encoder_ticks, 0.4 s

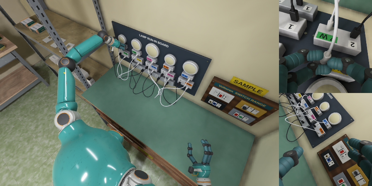R joints 50 130 -87 131 68 66 44, 380 -367 259, 80 60 7, 26 -46 85, 79, tips 0 -48 146, 12 47 147, -12 48 147. L joints 121 75 -102 59 113 -55 -73, 716 432 285, 59 -7 -80, -14 97 -18, 0, tips 0 11 130, 12 -10 131, -12 3 128. Torso joints 435. Base. Camera 93 -286 1024, 40 39 -83, 61 -79 -7
2614,3527,1060,3539,2821,2794,2548,79,0,-48,146,12,47,147,-12,48,147,3430,2906,891,2717,3328,1423,1223,0,0,11,130,12,-10,131,-12,3,128,435,0,0,2048

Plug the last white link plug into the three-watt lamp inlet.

2615,3523,1062,3536,2822,2790,2549,80,0,-48,146,12,48,147,-12,47,146,3423,2883,899,2681,3336,1420,1209,0,0,-3,121,12,3,124,-12,9,124,435,0,0,2048
